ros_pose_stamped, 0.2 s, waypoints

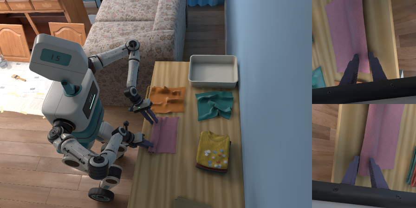R 438 -84 27, 49 22 -84, 87 0 50, 28. L 444 90 26, 49 -23 -84, -87 0 -50, 28. Base. Camera 756 -845 1493, -17 58 -79, 98 14 -11
right_pose: {position: {x: 0.4379, y: -0.0840, z: 0.0266}, orientation: {x: 0.658, y: 0.700, z: 0.257, w: 0.107}}
right_gripper: {position: 0.0285}
left_pose: {position: {x: 0.4437, y: 0.0896, z: 0.0260}, orientation: {x: -0.658, y: 0.700, z: -0.259, w: 0.103}}
left_gripper: {position: 0.0284}
base: {forward: 0.0000, left: 0.0000, turn_left: 0.000}

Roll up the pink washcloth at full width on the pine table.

right_pose: {position: {x: 0.4371, y: -0.0844, z: 0.0244}, orientation: {x: 0.658, y: 0.700, z: 0.257, w: 0.107}}
right_gripper: {position: 0.0165}
left_pose: {position: {x: 0.4438, y: 0.0903, z: 0.0237}, orientation: {x: -0.657, y: 0.699, z: -0.262, w: 0.104}}
left_gripper: {position: 0.0164}
base: {forward: 0.0001, left: 0.0000, turn_left: 0.000}
